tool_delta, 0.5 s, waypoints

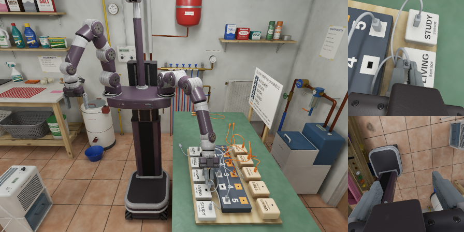R -558 505 1019, 0 100 0, -100 0 1, 94. L 182 745 677, 1 79 -62, -100 0 -1, 12. Base. Camera 823, 1 48 88, 100 -1 0

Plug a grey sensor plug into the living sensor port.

R500500500500500500500 L495489499501500499489 B500500500
